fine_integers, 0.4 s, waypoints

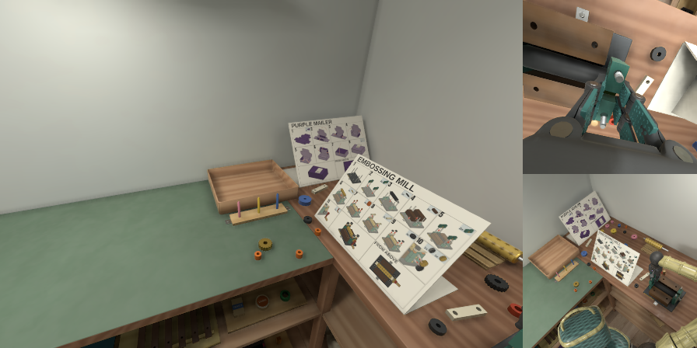R 629 -272 128, -1 1 -100, 60 80 0, 22. Base. Camera 127 49 598, 74 48 -47, 55 -84 0
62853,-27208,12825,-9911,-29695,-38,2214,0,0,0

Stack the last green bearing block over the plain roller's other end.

62822,-27259,10366,-9906,-29705,-76,1031,-7,1,-3
